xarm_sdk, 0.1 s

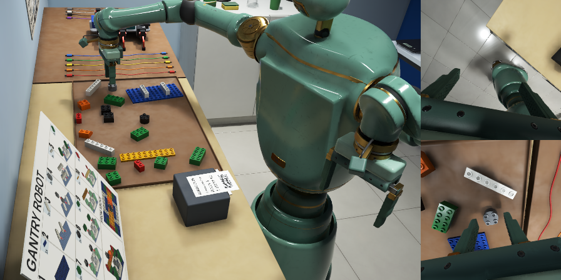R 408 -636 874, 1 0 -100, -16 -99 -1, 48. L 360 355 1058, 0 0 -100, 9 -100 0, 110. Base. Camera 943 635 1563, -52 -64 -57, -81 58 9
right.set_servo_cartesian([407.8, -635.8, 873.8, -179.6, -0.5, -9.1])
right.set_gripper_position(368)
left.set_servo_cartesian([359.7, 355.5, 1057.8, -179.9, -0.1, 5.3])
left.set_gripper_position(850)
base.move(0.0, 0.0, 0.0)

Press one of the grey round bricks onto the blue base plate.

right.set_servo_cartesian([408.3, -635.8, 873.4, -179.5, -0.5, -9.1])
left.set_servo_cartesian([359.7, 355.4, 1057.7, -179.9, -0.1, 5.3])
base.move(0.1, 0.0, 0.0)
